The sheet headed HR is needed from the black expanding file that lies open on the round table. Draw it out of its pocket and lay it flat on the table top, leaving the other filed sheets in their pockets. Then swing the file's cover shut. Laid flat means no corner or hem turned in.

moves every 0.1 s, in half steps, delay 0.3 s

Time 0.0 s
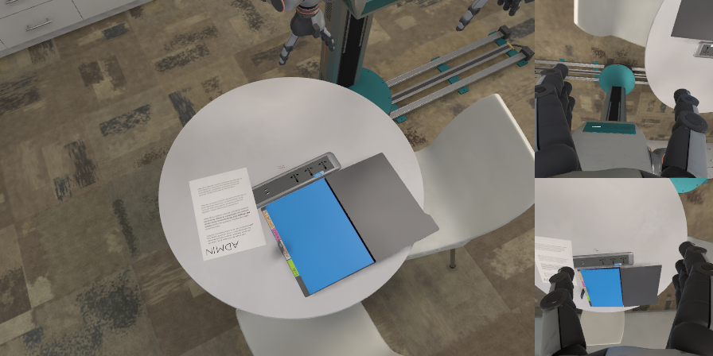C564 R515730465500600500589500545126t500425645i523574647m500574647r477574647e455694519 L632707469500600500410500456126t500576645i523426647m500426647r477426647e669668542

hold
B500498500
B500494501
B500488502
B500482503
B500475503
B500470504
B500464505
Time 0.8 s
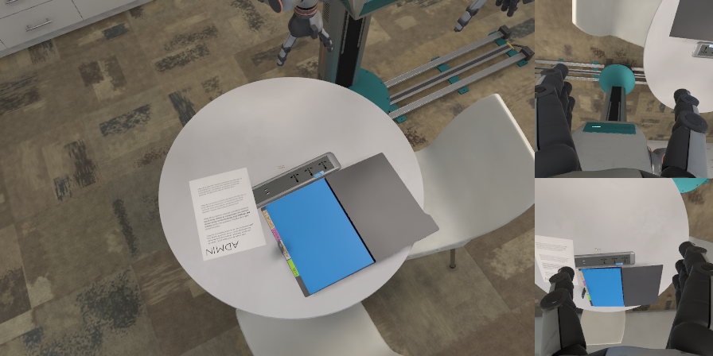C564 R513730464500600500589500545126t500425645i523574647m500574647r477574647e453694517 L630707468499600500411500455126t500576645i523426647m500426647r477426647e667668541

B499459506
B499454507
B499450508
B499446508
B498442509
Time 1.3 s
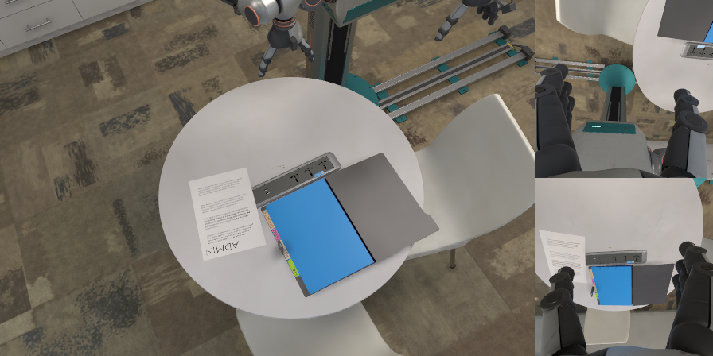C564 R498730454500600500588500547126t500425645i523574647m500574647r477574647e438694507 L615707460500600500411500453126t500576645i523426647m500426647r477426647e652668535

B497438509
B497435510
B497432510
B496430510
B495429510
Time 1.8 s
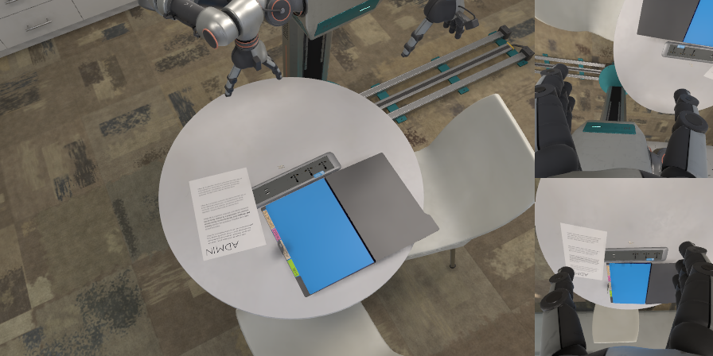C564 R473730438500600500587500550126t500425645i523574647m500574647r477574647e414694490 L591707448500600500413500451126t500576645i523426647m500426647r477426647e626668524

B495428511
B494428511
B493428511
B492428511
B492429510
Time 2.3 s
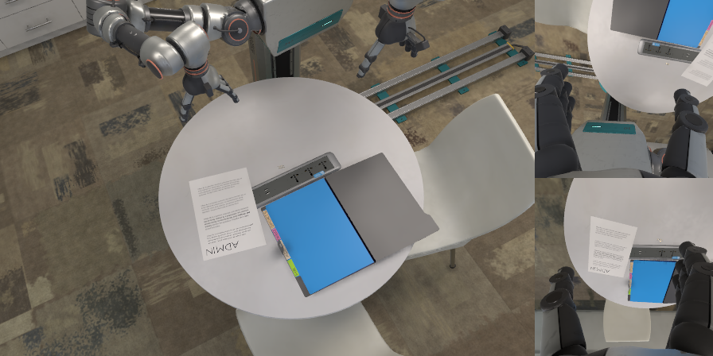C564 R444730418500600500585500553126t500425645i523574647m500574647r477574647e382694468 L560707433500600500415500447126t500576645i523426647m500426647r477426647e593668510

B492430510
B492432510
B492435510
B491439509
B491442509
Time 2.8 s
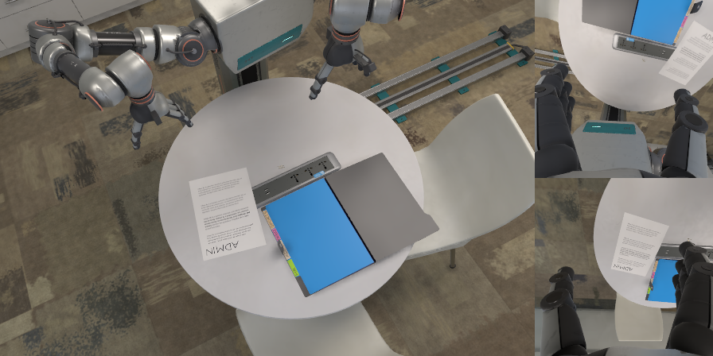C564 R413730398500600500583500556126t500425645i523574647m500574647r477574647e350694445 L529707418500600500417500444126t500576645i523426647m500426647r477426647e559668497

B491445508
B492449508
B493454507
B492460506
B493465505
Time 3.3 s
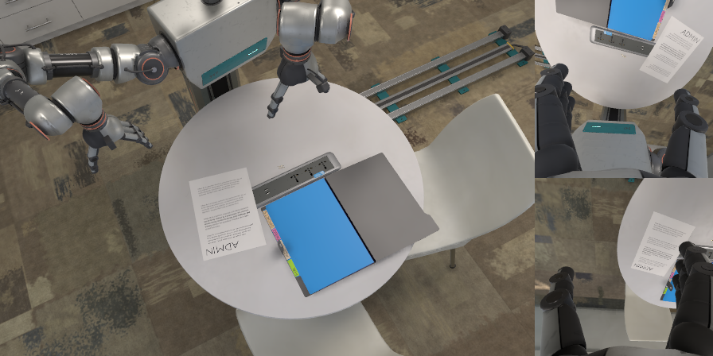C564 R388730382500600500581500559126t500425645i523574647m500574647r477574647e323694426 L504707406500600500419500441126t500576645i523426647m500426647r477426647e530668485

B495470505
B496475504
B496481503
B497487502
B499493501
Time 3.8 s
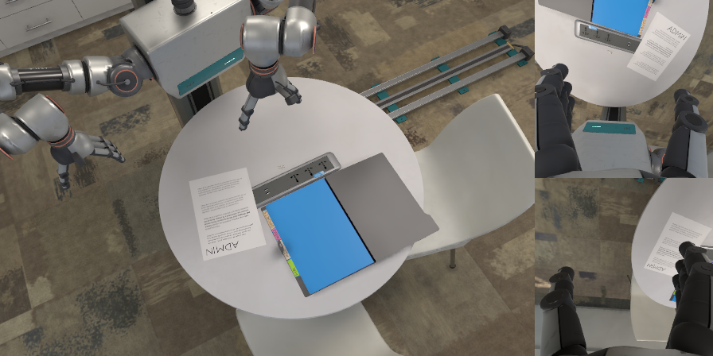C564 R373730372500600500579500561126t500425645i523574647m500574647r477574647e306694414 L488707398500600500421500439126t500576645i523426647m500426647r477426647e511668477

hold
hold
hold
hold
hold
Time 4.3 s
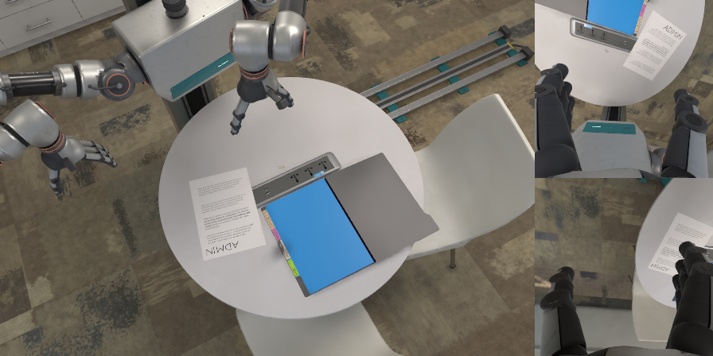C564 R370730370500600500579500561126t500425645i523574647m500574647r477574647e300694410 L484707396500600500421500439126t500576645i523426647m500426647r477426647e506668475

hold
hold
hold
R508524504504506492500t500502500e494500510 L498522498500508494500t500499500i500501500m500501500r500501500
R516550509507512486500t500506502i500497501m500497501r500497501e487514511 L496542496499516488500t500493502i500504501m500504501r500504501
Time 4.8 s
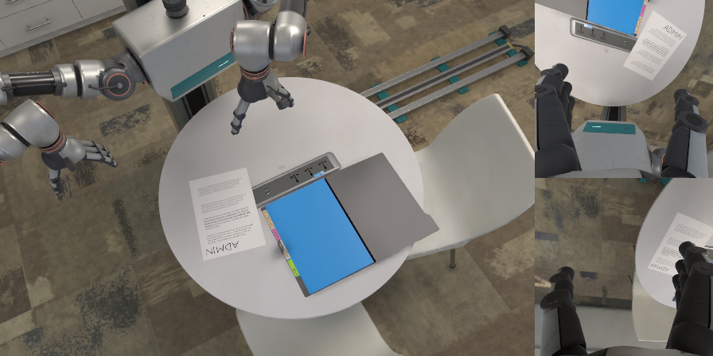C564 R370730370500600500579500561126t500425645i523574647m500574647r477574647e301694410 L484707396500600500421500439126t500576645i523426647m500426647r477426647e506668475

R517558511507514484500t500502500i500498500m500498500r500498500e480534501 L496550494499518486500t500498500i500502500m500502500r500502500
R518558507507512482500t500504500i500496500m500496500r500496500e478546495 L496550494499518486500t500496500i500504500m500504500r500504500
R520556509507512482500i500496499m500496499r500496499e480546497 L496552496499518486500t500497499i500504499m500504499r500504499
R521556511507514482500t500505499i500494499m500494499r500494499 L498550496499518486500i500504500m500504500r500504500
R521552511509514482500t500502499 L498550496499518486500t500497500i500504500m500504500r500504500
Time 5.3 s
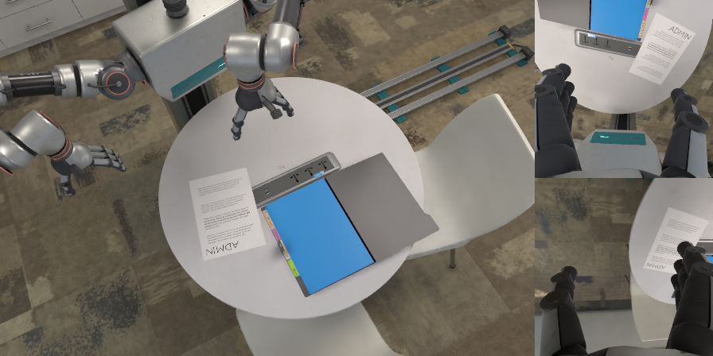C564 R373740371510599504583489554125t500428646i523571647m500571647r477571647e298697412 L484716395508600500415507448125t500572646i523429647m500429647r477429647e505668475

R521548511509512484500t500505499i500495500m500495500r500495500 L496550496499518484500t500497500i500505500m500505500r500505500
R521546511507514484500t500508499i500495500m500495500r500495500 L496550496499518484500t500497500
R525544513507514484500t500510500i500494500m500494500r500494500 L496550496499518486500t500495500i500504500m500504500r500504500
R535548516505512484500i500495500m500495500r500495500 L498550496499518486500t500497500i500504500m500504500r500504500
R547556520505508488500t500507500i500494500m500494500r500494500 L498550496501518486500t500495500i500504500m500504500r500504500e486502491
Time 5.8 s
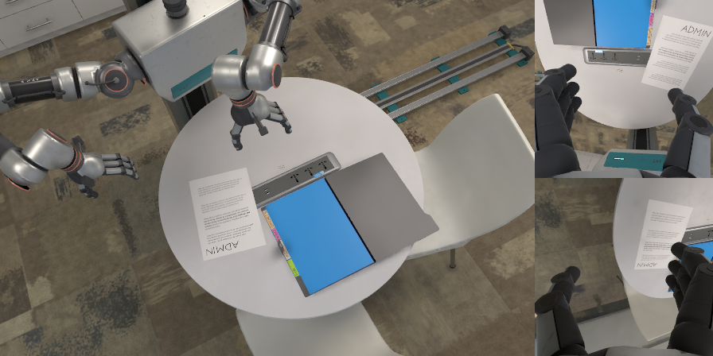C564 R379755374527596509586471542112t500434645i523564646m500564646r477564646e293707412 L483730394522598497409519463113t500567645i523436647m500436647r477436647e504669473

R561564515504506490500i500494500m500494500r500494500 L498552494501518486500t500493500i500504500m500504500r500504500e481502489
R573568508504506492500t500506500i500494500m500494500r500494500 L496552494499518486500t500495500i500504500m500504500r500504500
R582566502504506492500t500505500i500494500m500494500r500494500 L496550496499518486500t500493499i500504500m500504500r500504500
R586564496502504494500t500502500i500494500m500494500r500494500 L498550496499518486500t500497499i500504500m500504500r500504500e495512484
R588558488502504494500i500495500m500495500r500495500 L498550496499518486500t500493499i500505500m500505500r500505500e497516482
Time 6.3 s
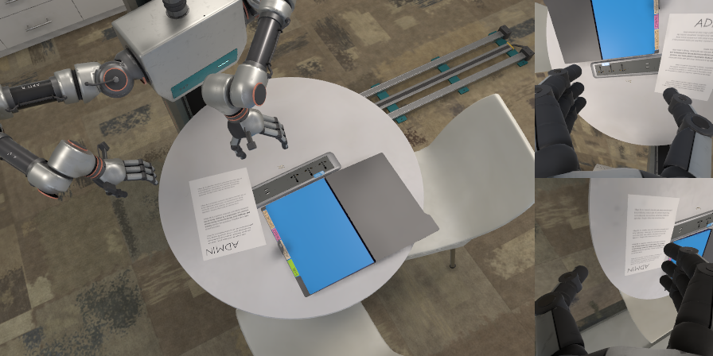C564 R392770378539591511585459533093t500444645i523555646m500555646r477555646e293712409 L483744393534594492407531479100t500560646i523442647m500442647r477442647e501670470

R589554482502506494500t500503500i500494500m500494500r500494500 L498552496499518486500t500497500i500505500m500505500r500505500e499518480
R589550478502506494500t500502500e577632432 L496552494499518486500t500493500i500505500m500505500r500505500e503524478
R591546474502504494500t500504500i500495500m500495500r500495500 L496550496499518486500t500497500i500505500m500505500r500505500e503526478
R593542469500504494500t500504500 L498550498499518486500t500493500i500505500m500505500r500505500e497522480
R593540467500504496500t500504500i500496500m500496500r500496500 L498550496499518486500t500497500i500505500m500505500r500505500e497524478
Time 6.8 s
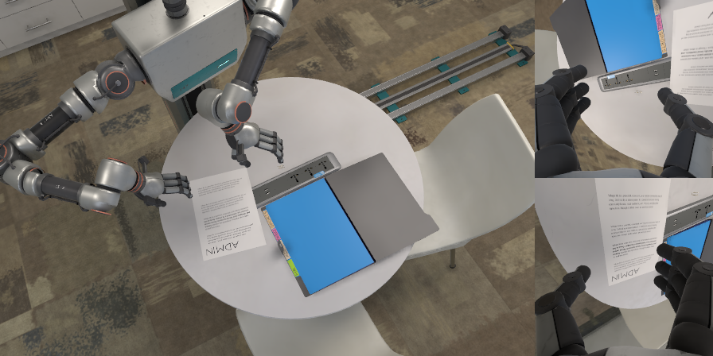C564 R416786376545588512584453527081t500448645i523547646m500547646r477547646e307742385 L482758392544589485410544495087t500554645i523448647m500448647r477448647e499673466

R592536463502504496500t500504500 L498550496499518486500t500493500i500505500m500505500r500505500e501530476
R592532459502504494500t500504500i500496500m500496500r500496500 L498552496499518486500t500496500i500505500m500505500r500505500e505534474
R592528457500504494500t500504500 L498552496499518486500t500493500i500505500m500505500r500505500e505536474
R592526455500504496500t500504500i500496500m500496500r500496500 L496550496499518486500t500497500i500505500m500505500r500505500e503538474
R592524453500504496500t500505500 L496550498499518486500t500496500i500505500m500505500r500505500e503538476
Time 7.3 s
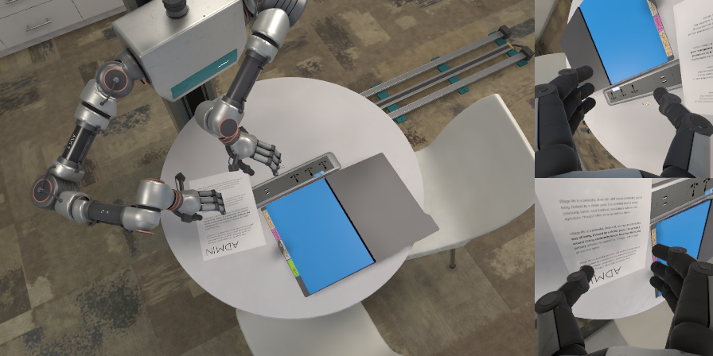C564 R442797367550586512583449523072t500452645i523542646m500542646r477542646e331768372 L482771390552582476417555510074t500547645i523455647m500455647r477455647e499681459

R592520453500504494500t500505500i500496500m500496500r500496500 L498550498499518486500t500496500i500505500m500505500r500505500e505542476
R592516451500504494500t500505500 L498552496499518486500t500495500i500505500m500505500r500505500e505544476
R592516449500504496500t500505500i500496500m500496500r500496500 L498552496499518486500t500495500i500505500m500505500r500505500e503546476
R592514447500504496500t500505500 L498552496499518486500t500495500i500505500m500505500r500505500e501548476
R592510447500504494500 L498552498499518486500t500495500i500505500m500505500r500505500e505550478
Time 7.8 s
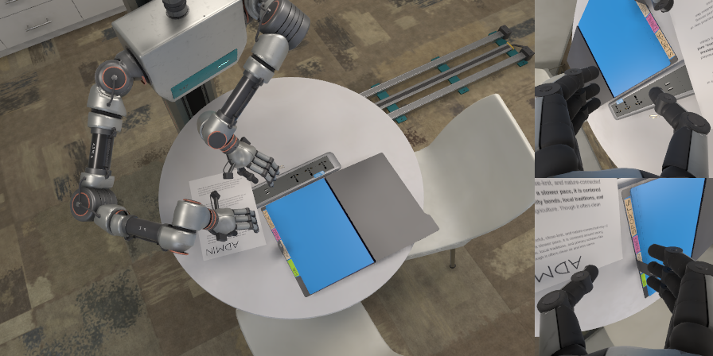C564 R468804355554583512581445519061t500458645i523537646m500537646r477537646e356777367 L481785389558575467428566523061t500541645i523462647m500462647r477462647e500692452

R592508447500504494500t500512498i500494499m500494499r500494499 L498550498499520486500t500495500i500505500m500505500r500505500e505552480
R591506445500506496500t500504500i500497500m500497500r500497500 L498550498499520486500t500495500i500505500m500505500r500505500e503552482
R591504443498506496500t500506499i500497500m500497500r500497500 L498552496499518486500t500495500i500505500m500505500r500505500e501554482
R586500448498504496500t500511498i500493500m500493500r500493500 L498548496499516486500t500495500i500505500m500505500r500505500e501554484
R550500465t500499500i500500501m500500501r500500501 L498528498500510492500t500495500e504532492
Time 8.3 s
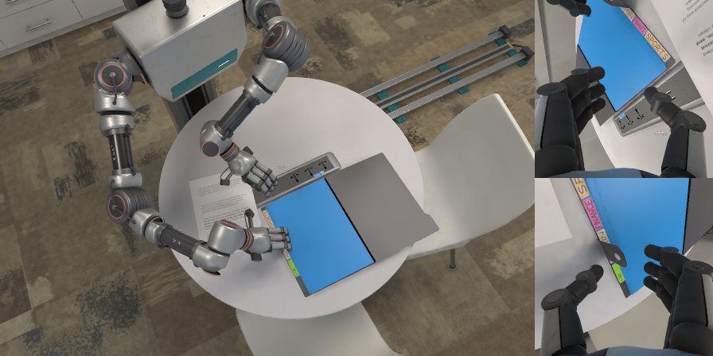C564 R494807342557581513580442516048t500467645i523532646m500532646r477532646e383778366 L481799388560567456443575534048t500535645i523469647m500469647r477469647e501705446

R515498485498502498500t500497501 L500508502t500495499
Lt500489497i500506499m500506499r500506499
R496498496 Lt500498500i500501500m500501500r500501500
R498504496 L500502498i500499500m500499500r500499500
R502520498 L502512498e504514498
